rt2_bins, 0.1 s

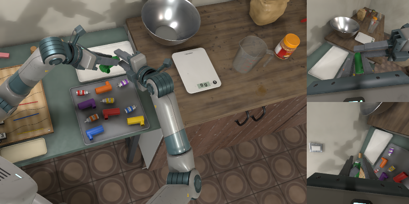R 709 56 268, 43 75 -50, -19 -46 -87, 38. L 679 75 274, 63 -46 -63, -31 -89 34, 27. Camera 59 -231 1274, 47 9 -88, 43 -89 14

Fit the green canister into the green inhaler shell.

0 129 126 129 128 128 128 179 128 128 128 128 128 128 254
